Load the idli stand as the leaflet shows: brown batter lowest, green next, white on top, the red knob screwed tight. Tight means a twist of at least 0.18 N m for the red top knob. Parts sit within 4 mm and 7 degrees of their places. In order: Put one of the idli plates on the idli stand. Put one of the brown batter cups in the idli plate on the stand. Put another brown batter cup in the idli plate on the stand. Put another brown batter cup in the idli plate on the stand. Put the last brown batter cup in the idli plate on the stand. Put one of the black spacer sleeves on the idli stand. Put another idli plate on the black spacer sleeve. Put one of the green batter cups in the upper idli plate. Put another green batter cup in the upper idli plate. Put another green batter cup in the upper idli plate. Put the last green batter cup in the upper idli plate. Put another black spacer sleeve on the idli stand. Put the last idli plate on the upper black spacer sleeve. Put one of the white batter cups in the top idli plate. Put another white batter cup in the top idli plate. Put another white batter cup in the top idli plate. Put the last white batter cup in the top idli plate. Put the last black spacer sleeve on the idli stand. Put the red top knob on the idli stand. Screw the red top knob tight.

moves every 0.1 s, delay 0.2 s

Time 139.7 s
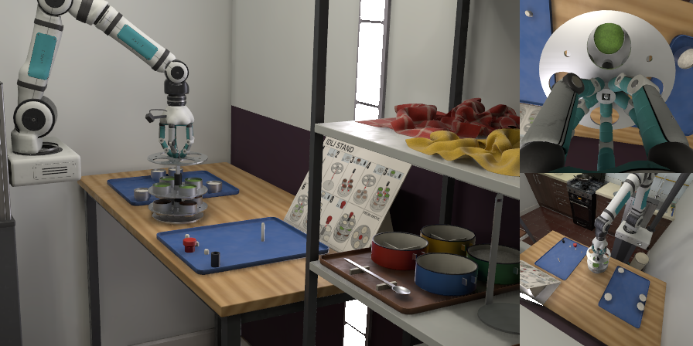C514 R438630810501600498525502597020t500482647i517495647m511515646r489514646l483495647e353512795

R499501499t500517490m490482488l524503486
hold
hold
R499508499
R499517499
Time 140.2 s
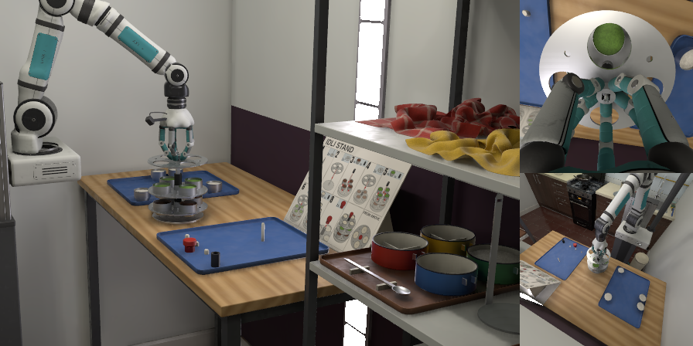C514 R437631810501600498525502597020t500482647i517495647m511515646r489514646l483494647e353513795

R499520499
R499517499
R499512499
R499508499t500513493i483505490m492486492r509487491l518503490
R499504499t500504498i494502497m497495497r503495497l506501497
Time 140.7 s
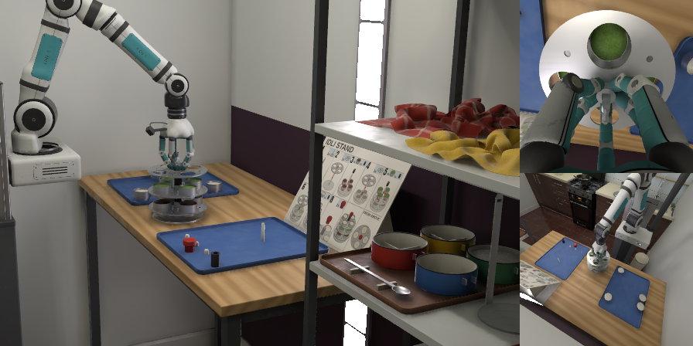C514 R437640810501600498525502597020t500482647i517495647m511515646r489514646l483494647e359514796

Rt500499500i501500500m500501500r499500500l499500500
hold
Rm501500500r500501500
Rt500499500i501500500m501500500l500499500
Rt500497499i503499499m502502499r499502499l498499499
Rt500494499i506498499m504505499r497505499l494497499
Rt500496500i505498500l495498499
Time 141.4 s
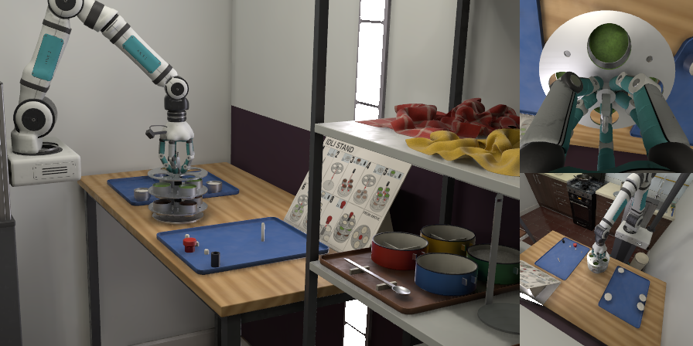C514 R437641810501600498525502597026t500479647i519494647m512517647r488517647l480494648e359514796

Rt500498500i503499500m502502501r498503501l497499500
Rm500500501r500500501
Rl501500500
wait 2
R499483500t500497500i503499500m502503500r498503500l497499500
R499466501t500493500i506497500m504506500r496506500l493498500
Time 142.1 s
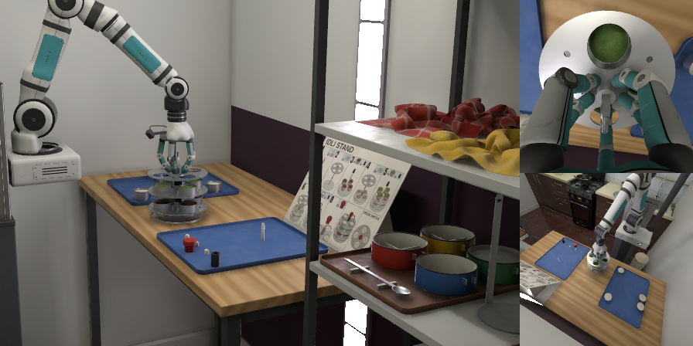C514 R437641810501600498525502597033t500475647i524493646m515520647r486520647l476492647e359514796

R498455504499500500500t500490500i509497500m506508500r494508500l490497500
R495456509t500489500i511496500m506509500r493509500l489497500
R488472522499499500500t500490500i511497500m506509500r493509500l490497500
R481492534l493498500
R474512538500499500500
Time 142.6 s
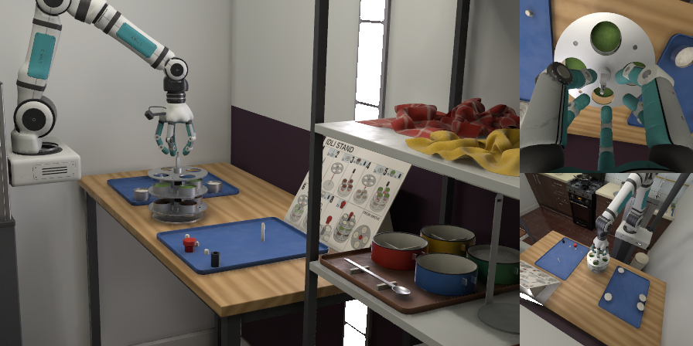C514 R436623813501600497525503597056t500463647i534489646m521529647r479529647l466489647e347511795

R471524537500499500500
R469531535500499500500
R469533535500499500500
R469535534
R469535532
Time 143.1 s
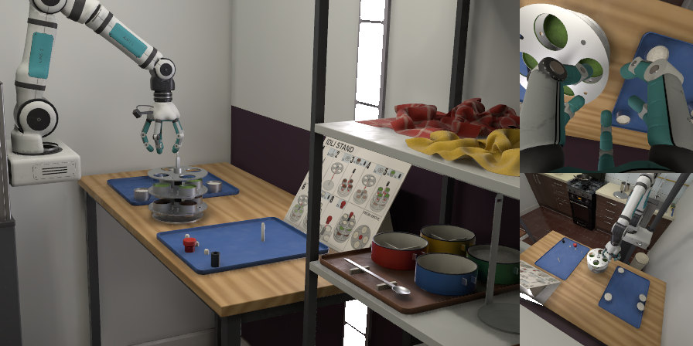C514 R421633833502600495523505597067t500459647i540488646m524534647r475534647l461487647e347512799

R470535530
R473534528
R479533522
R486529515
R492523507
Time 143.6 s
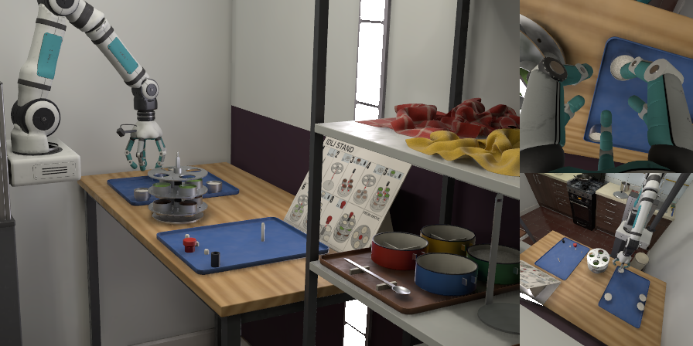C514 R406652849502600494523505597067t500459647i540488646m524534647r475534647l461487647e353514809

R496516502
R499508499
R500502499
hold
hold
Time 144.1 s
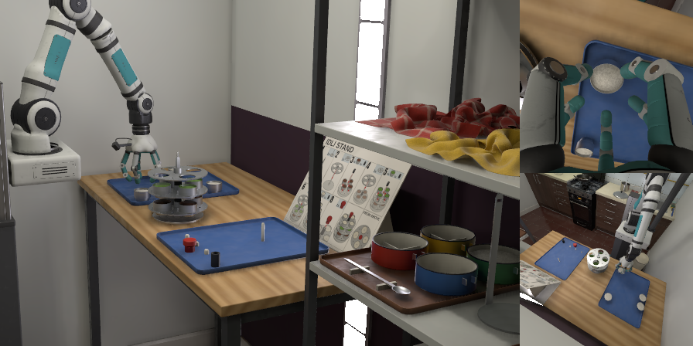C514 R403661853502600495523504597067t500459647i540488646m524534647r475534647l461487647e358516814

R499509498
R498519497
R499522497
R499519498500500499500t500502500i498500500m499498500r501499500l502501500
R500514499t500505500i495501500m497496500r503496500l505502500
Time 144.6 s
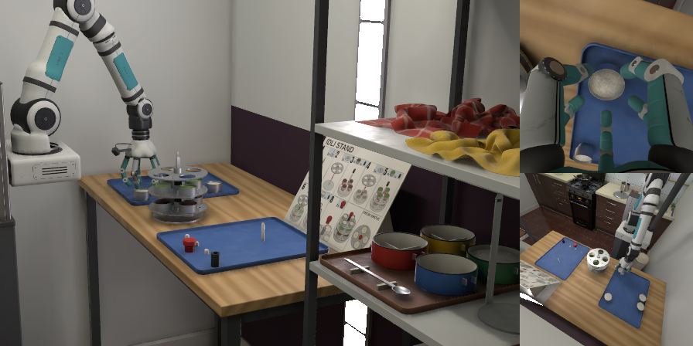C514 R403667852502600495522504597067t500459647i540488646m524534647r475534647l461487647e362519818

R499509499t500505500m497496500
R500504499t500505500i495501500m497496500r503496500l505501500
Rt500505500i495501500m497496500r503496500l505501500
Rt500505500i496502500m497496500r503496500l505501500
Rt500501500i500501500m499499500r501499500l501500500
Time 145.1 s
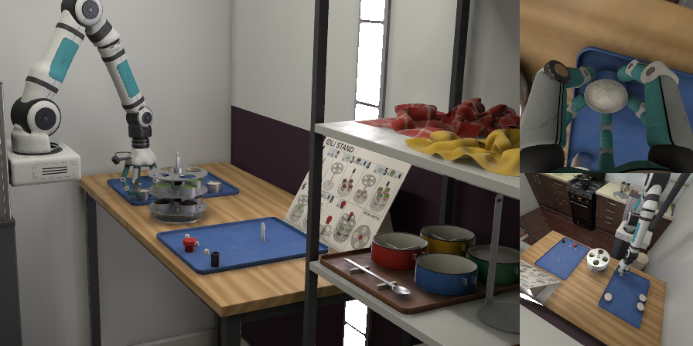C514 R403672852502600495523504597055t500465647i534489647m521529647r479529647l466489647e364521820

R499500499t500506497i493502497m495493497r505494497l508503497
Rt500511495i486504494m491487493r509488494l515505493
Rt500514494i481506492m488483491r512484492l519506491
Ri482506493
R500490498500499500500r511485493
R500474498
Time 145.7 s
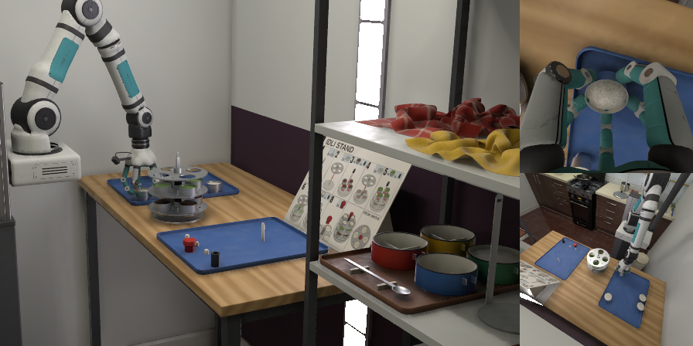C514 R403672852502600495523504597052t500467646i532489646m520528646r480527646l468490646e365521821

R503459495500498500500l518505493
R508451490500495500500
R515450484500494500500
R522454477500493500500
R527459471500493500500
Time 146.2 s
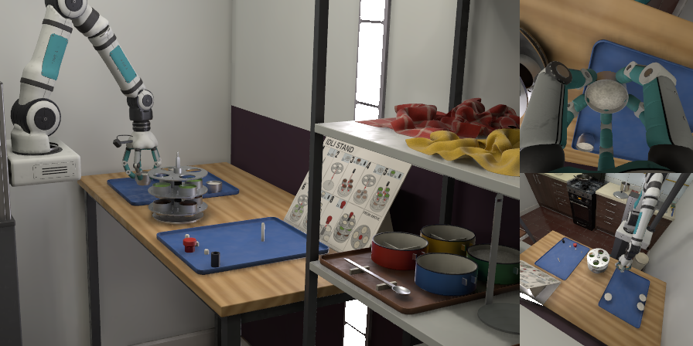C514 R406652849503600495516504599052t500467646i532489646m520528646r480527646l468490646e352514807

R528463467499493500500
R527467465499493500500
R525471463499494500500
R523477464500495500500
R520484469500496500500
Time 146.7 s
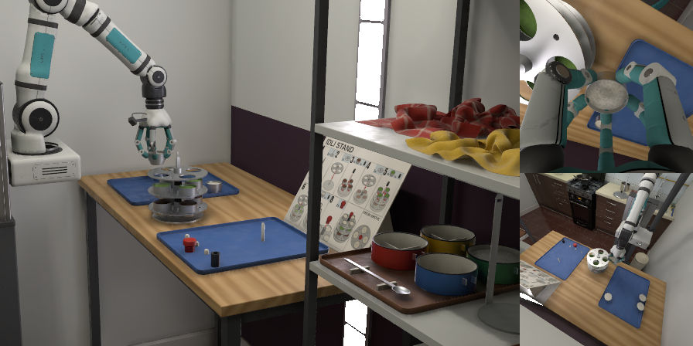C514 R420633832503600496504504600052t500467646i532489646m520528646r480527646l468490646e344511797

R516491476499497500500
R511495484
R507497491
R503498496
R500499498
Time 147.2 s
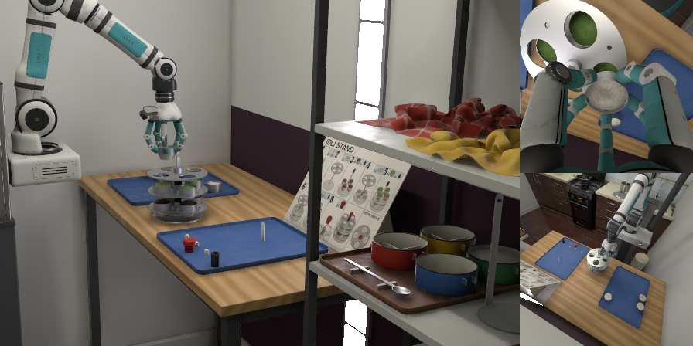C514 R428628821503600496499504600052t500467646i532489646m520528646r480527646l468490646e345511796

hold
hold
R499510499
R499520499
R500524499
R500521499
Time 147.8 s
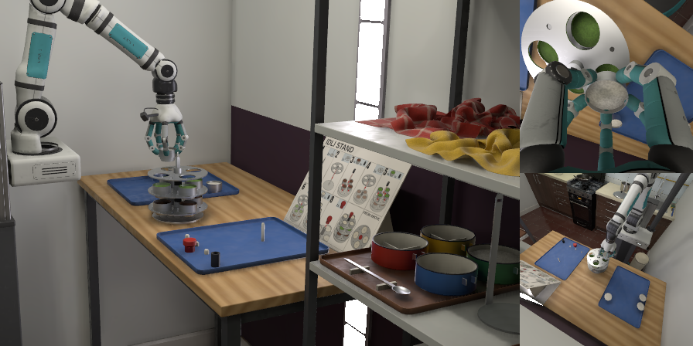C514 R428632821503600495499505600052t500467646i532489646m520528646r480527646l468490646e347512796

R500516498
R499511498t500510497i487504495m491488495r508489495l513505495
R499505499t500503499i495501499m497496499r503496499l505502499
Rt500499500i501500500m501500500r500501500l500499500
Rl499500500
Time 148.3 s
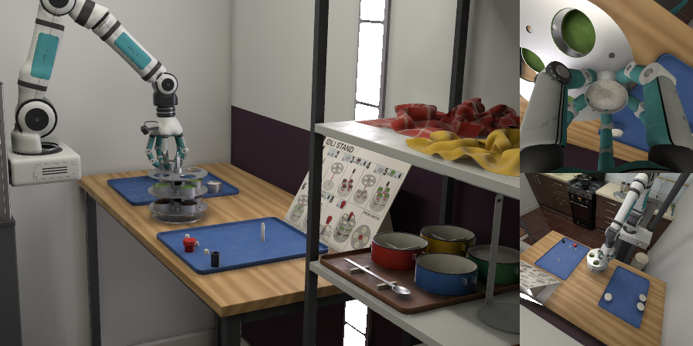C514 R428640821503600495499505600052t500466646i532489646m520528647r480528646l468490646e352513798

Rt500499500m500500499r500501500l499500500
Ri500500499m500501500r499500500
Rt500497500i502499500m501502500r498502500l498499500
Ri503499500m502503500r498503500l497499500
Rr499502500
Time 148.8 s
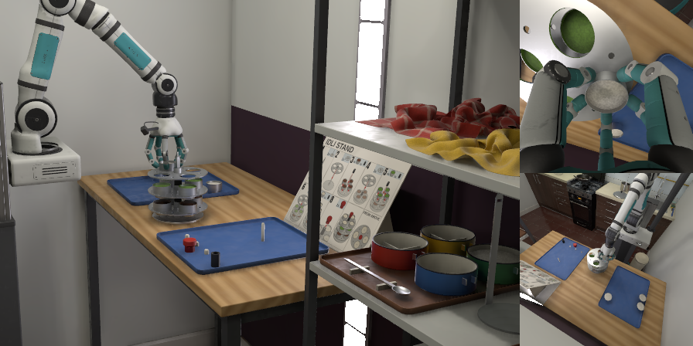C514 R428640821503600495499505600057t500464647i534489646m522530647r478530647l466489647e352513798

Rt500499500m501501500
Rt500499500
hold
Rl499500500
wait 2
R500485500
R501471503
R506472514501500500500
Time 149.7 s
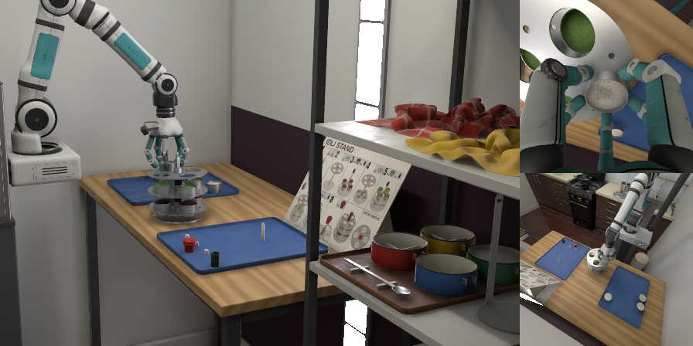C514 R428640821503600495499505600062t500461647i537488646m523532647r477531647l462488647e351512798

R513484526t500498500i502500500m501501500r499502500l499499500
R521498537501499501500i503499500m501502500r498502500l498499500
R526510543502499501500t500498500
R528517545503499501500r499501500
R528519544503499500500
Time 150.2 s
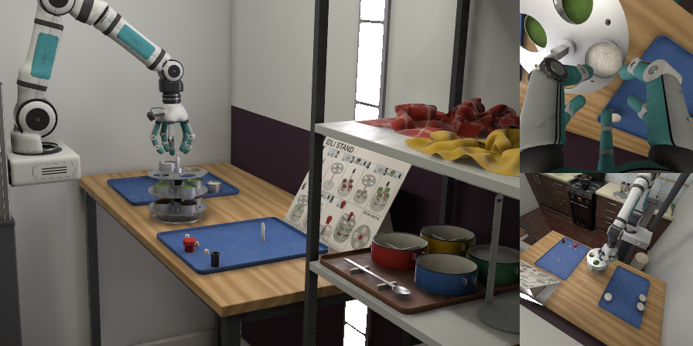C514 R435632834503600497498503600065t500459647i539487646m524533647r476533647l461487647e357514802

R527520544503499500500
R526521543503499500500
R526522542503498500500
R525524542503498500500
R524526539503499500500
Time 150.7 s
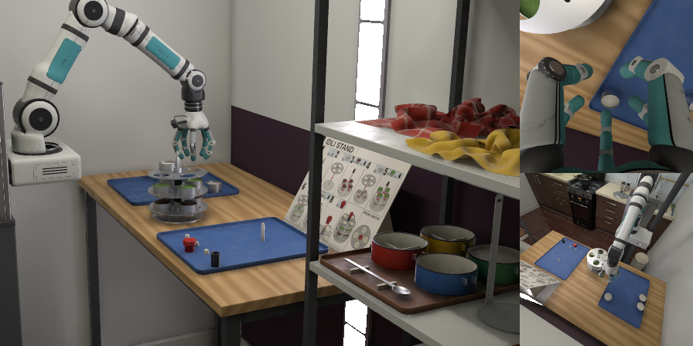C514 R449643858501600500496500600067t500459647i540487646m524534647r475533647l461487647e376525817

R522526535503499500500
R517525527
R512522520502500500500
R508517511
R504512505502500499500
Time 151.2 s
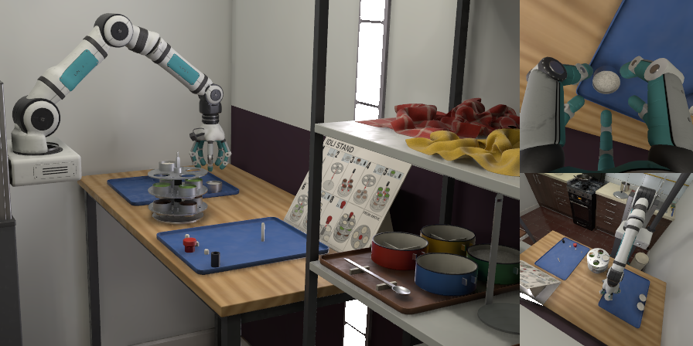C514 R460656878499600503494497600067t500459647i540487646m524534647r475533647l461487647e389540828

R501506501
hold
R500499498500500500500
hold
hold
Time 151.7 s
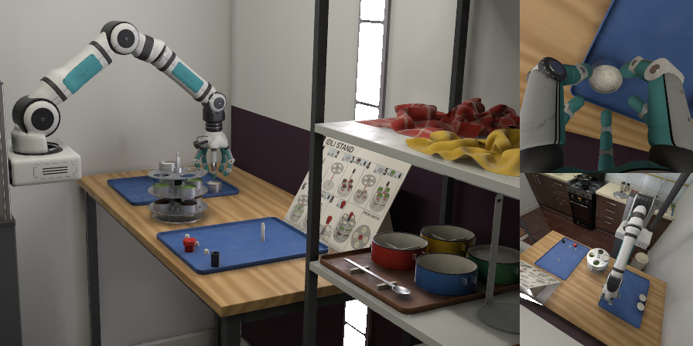C514 R462661880500600505494495600067t500459647i540487646m524534647r475533647l461487647e391542829

R499509499
R499519500
R500522500
R500518499t500502500i499501500m499498500r502498500l502501500
R499514499t500505500i496502500m497495500r503496500l506502500
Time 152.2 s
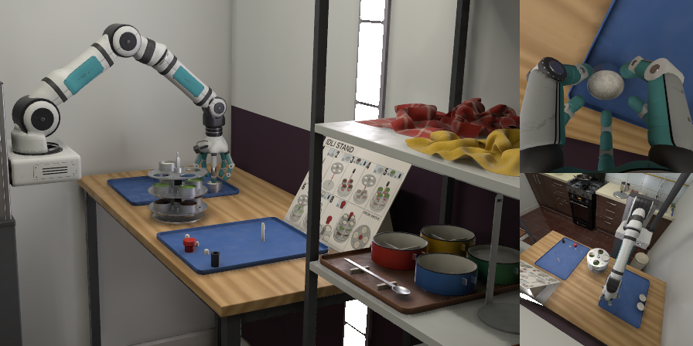C514 R462668881500600505494495600067t500459647i540487646m524534647r475533647l461487647e393546831

R499509499t500505500r503496500
R500504499t500505500i496501500m497496500r503496500l506502500
Rt500505500i496501500m497496500r503496500l506502500
Rt500505500i496501500m497496500r503496500l506502500
Rt500500499i496501501m499500500r500499500l501500500
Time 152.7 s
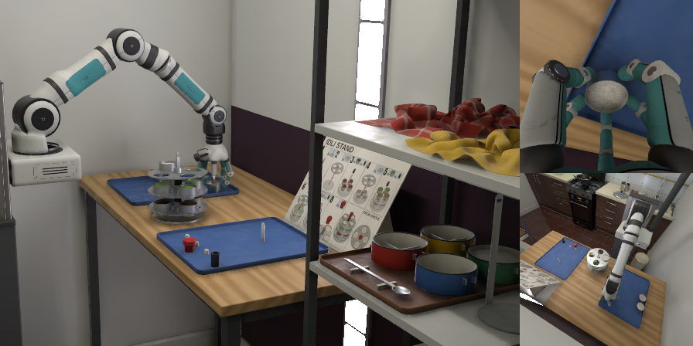C514 R462672881500600505494495600055t500465647i535489646m521529647r479529647l467489647e394548832

Rt500502499i499500500m498498499r501498499l504501499
Rt500507497i493502497m494492496r506492496l510503495
R499497497t500512496i486504494m490486493r510486493l517506492
R499487489500499500500t500515494i482506492m487482491r512483491l521507490
R500475479500497500500t500514495l520507492
R500467467500494500500r511484493
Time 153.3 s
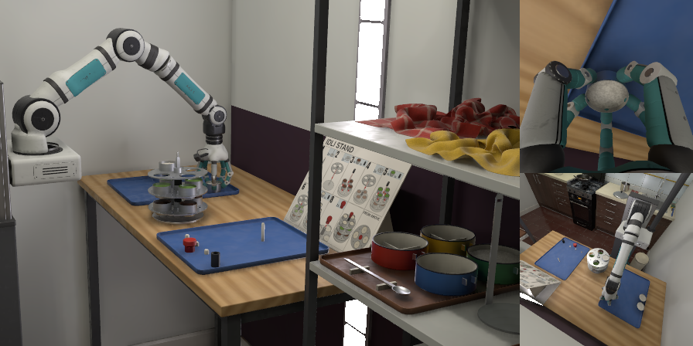C514 R462672880500600505494495600052t500466646i533489646m520528647r480527646l469490647e394546831

R499464458500492500500m488484492
R499465453500491500500
R499466452500490500500
R499467452500490500500
R499467452500489500500
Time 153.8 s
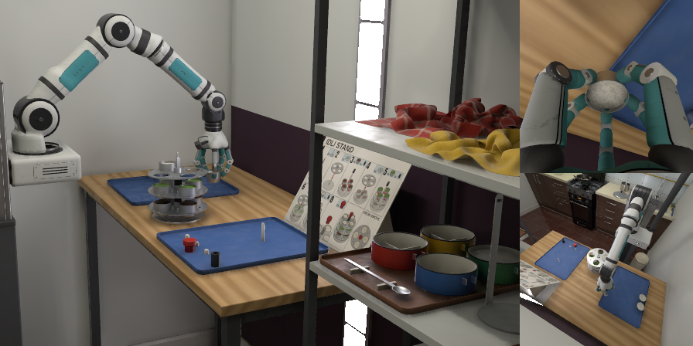C514 R462655860500600505481495598051t500467646i533490646m520527646r480527646l469490647e387532817

R498468451499489501500
R497468450499489501500
R495469450499489500500
R492471450499489500500
R489473450499490500500
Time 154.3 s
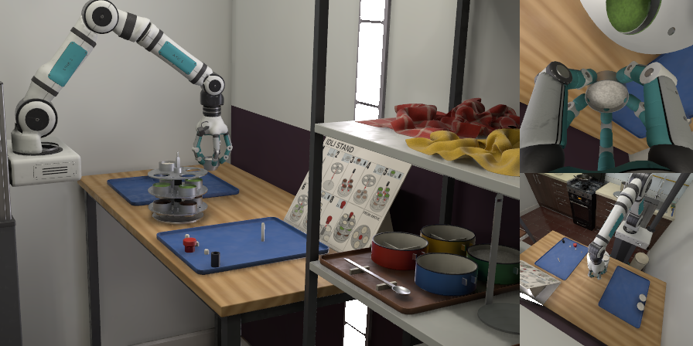C514 R462638835498600505462494592051t500467646i533490646m520527646r480527646l469490647e377523804

R486476450500490500500
R480482452500491500500
R476488455499492501500
R475495463499493501500
R478501473499495500500
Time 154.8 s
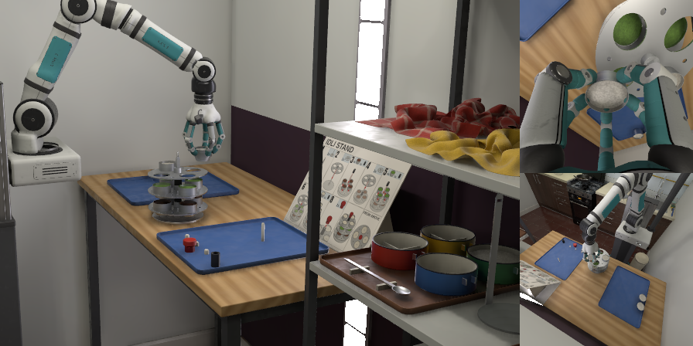C514 R454626809498600505446494584051t500467646i533490646m520527646r480527646l469490647e364516795

R485507484499497500500
R492509491
R497506496
hold
R499499500
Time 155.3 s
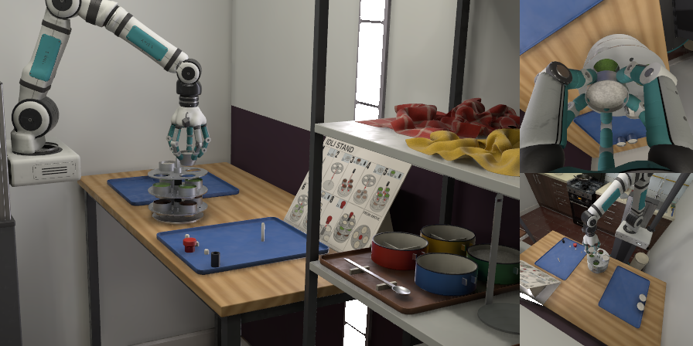C514 R447628798497600504440495580051t500467646i533490646m520527646r480527646l469490647e360514792

hold
hold
hold
R500509500501499500500
R500519500
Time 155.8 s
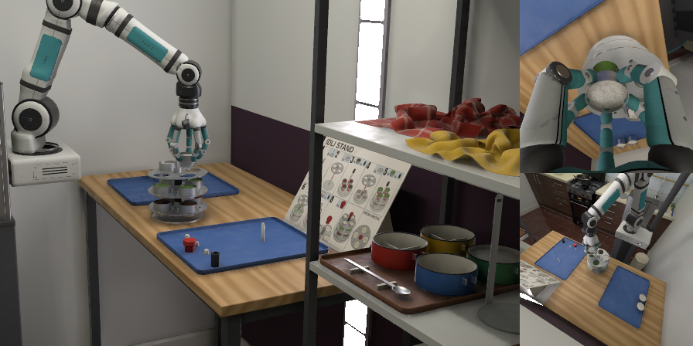C514 R446628798497600504441495580051t500467646i533490646m520527646r480527646l469490647e360514793

R500522500500499500500
R500519499
R499515499
R498510499t500510497i487504495m491487495r509488495l515506494
R499504500t500504499i495501499m497496499r503496499l505502499
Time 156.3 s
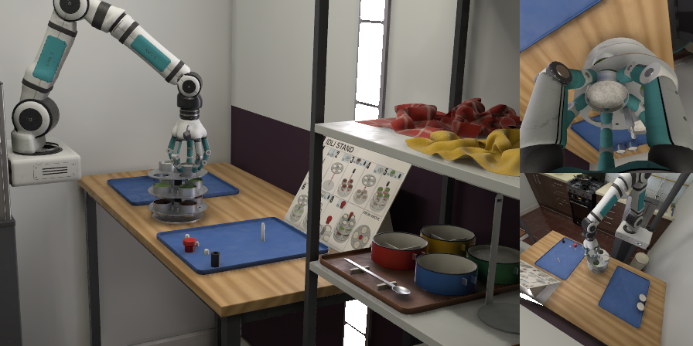C514 R447638798497600504439495579051t500467646i533490646m520527646r480527646l469490647e366516793

R499501500t500499500i501500500m500501500r499500500l499500500
hold
Rm500500499r500500499
Rt500499500i501500500m500500499r500500499l500500499
Rt500497500i503499500m502502500r499502500l498499500
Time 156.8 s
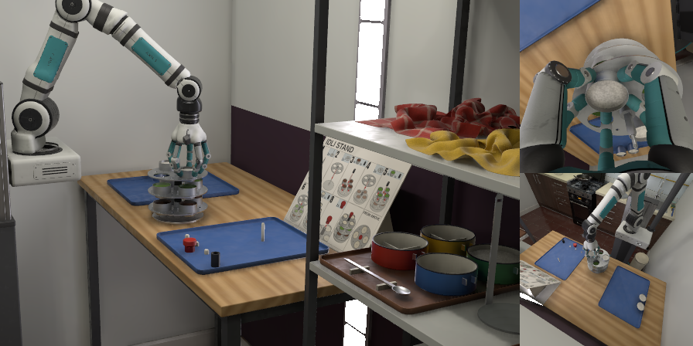C514 R447640798497600504439495579055t500465647i534489646m521529647r479528647l467489647e367517793

Rt500496500i504498500m503503500r498503500l496499500
Ri503499500r498503500
Ri501500500m501501500l496499500
Rl498499500
hold
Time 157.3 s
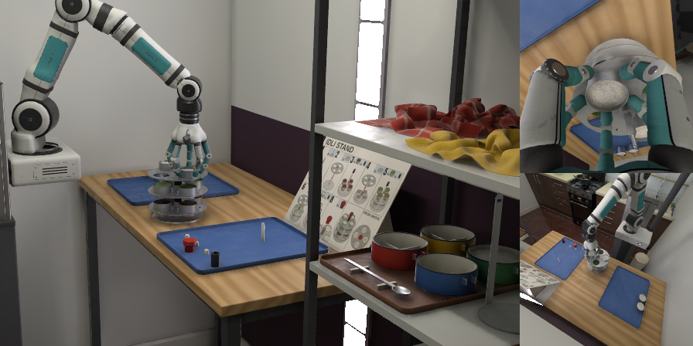C514 R447640798497600504439495579063t500461647i538488646m524532647r477532647l463488647e367517793

Rl500500499
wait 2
R500484499
R500468499
R498458506500499500500
R496459516t500498500i501499500m500501500r499501500l499499500
R495471532499498500500i502499500m501502500r499502500l498499500
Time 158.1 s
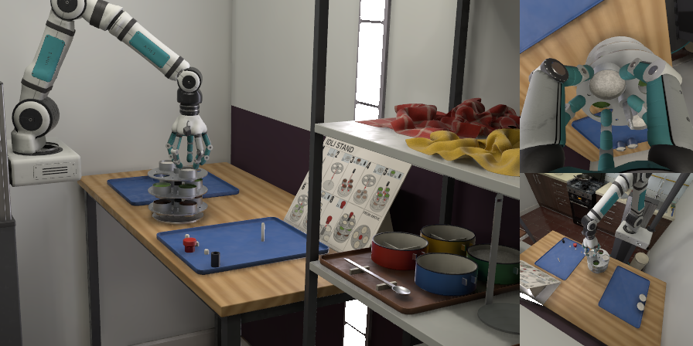C514 R447629799497600504439495579063t500461647i538488646m524532647r477532647l462488646e361514793

R492486546499498501500
R491498553500498501500
R491504554500498500500
R490508554500498500500
R490510554500498500500
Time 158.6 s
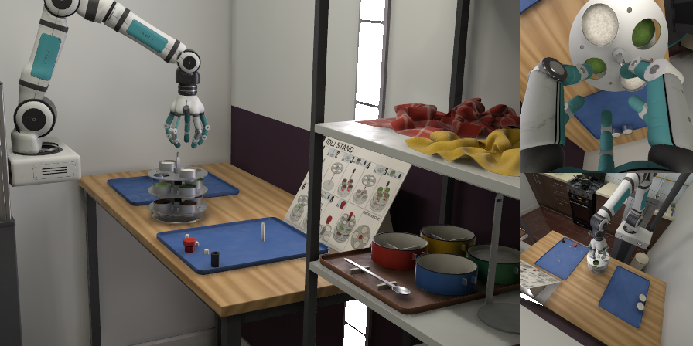C514 R443622823497600502436496577067t500459647i540487646m525534647r476534647l461487646e357514798

R490511553500498501500
R490512553
R490512552501498500500
R490512552501498500500
R490511552500498500500
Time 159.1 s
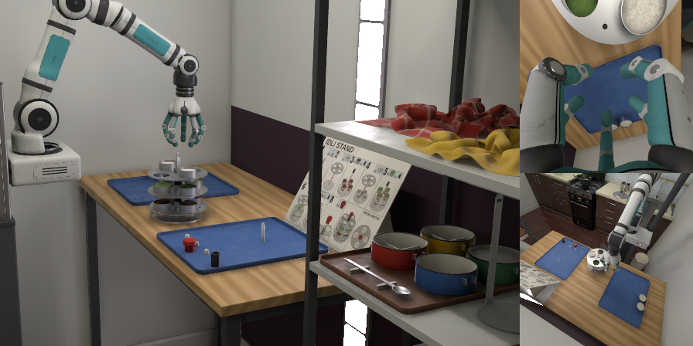C514 R437628852496600501434497575067t500459647i540487646m525534647r476534647l460487646e362516807

R490512552500498500500
R490512552500498500500
R490513552500498500500
R490513552500498500500
R490513551501498500500
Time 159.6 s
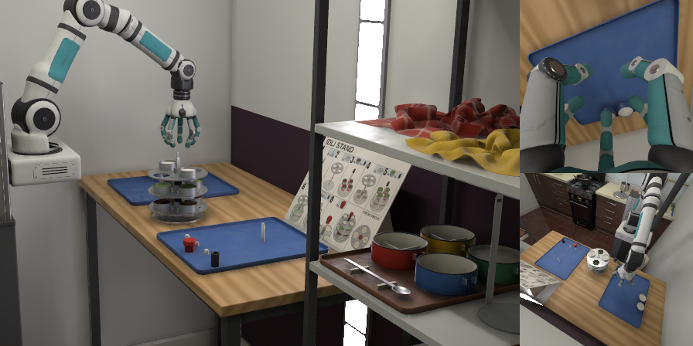C514 R432635880496600499431498572067t500459647i540487646m525534647r476534647l460487646e368523822

R491513551501498500500
R491514551500498500500
R490516551500498500500
R490517550501498500500
R491519548501498500500
